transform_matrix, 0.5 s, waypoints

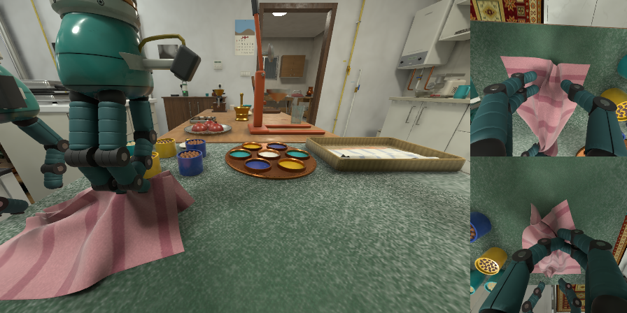R 365 116 87, 1 0 -100, -100 0 -1, 0, tips 0 14 137, 12 21 145, -12 23 145. L 363 265 62, -1 -1 -100, 100 -1 -1, 35, tips 0 28 144, 12 -26 147, -12 -23 146. Base. Head 0 22. Camera 190 0 179, 93 0 -38, 0 -100 0
right matrix: 0.005 -1.000 0.009 0.365 -1.000 -0.005 -0.001 0.116 0.001 -0.009 -1.000 0.087; gripper: 0.000; thumb: 0.000 0.014 0.137; index: 0.012 0.021 0.145; middle: -0.012 0.023 0.145
left matrix: 0.008 1.000 -0.010 0.363 1.000 -0.008 -0.012 0.265 -0.012 -0.010 -1.000 0.062; gripper: 0.035; thumb: 0.000 0.028 0.144; index: 0.012 -0.026 0.147; middle: -0.012 -0.023 0.146
base: 0.000 0.000 0.000
head: -0.002 0.385

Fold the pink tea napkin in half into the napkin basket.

right matrix: 0.007 -1.000 0.010 0.364 -1.000 -0.007 0.001 0.116 0.000 -0.010 -1.000 0.087; thumb: 0.000 0.026 0.126; index: 0.012 0.000 0.137; middle: -0.012 0.003 0.138
left matrix: 0.008 1.000 0.006 0.367 1.000 -0.008 -0.012 0.263 -0.012 0.006 -1.000 0.043; gripper: 0.031; thumb: 0.000 0.026 0.145; index: 0.012 -0.024 0.146
head: 0.000 0.383
